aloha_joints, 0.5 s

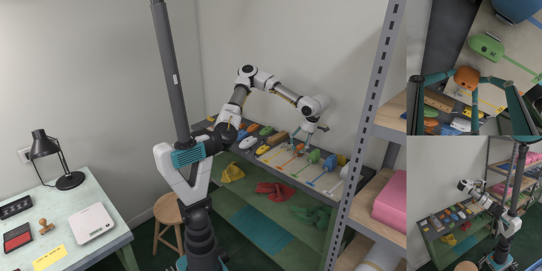R joints 136 44 66 124 69 88 -88, 14 -635 42, 25 5 -97, -13 99 2, 44, tips 0 -56 199, 12 8 200, -11 9 200. Torso joints 238. Base. Camera -764 304 813, 78 -39 -49, -49 -87 -9
[2.378, 0.762, 1.145, 2.160, 1.213, 1.533, -1.532, 0.25, 0.000, -0.056, 0.199, 0.012, 0.008, 0.200, -0.011, 0.009, 0.200, 0.238, 0.000, 0.000, 0.000]

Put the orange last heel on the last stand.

[2.377, 0.763, 1.148, 2.163, 1.216, 1.529, -1.534, 0.40, 0.000, -0.074, 0.198, 0.023, 0.015, 0.200, -0.022, 0.016, 0.200, 0.238, 0.000, 0.000, 0.000]
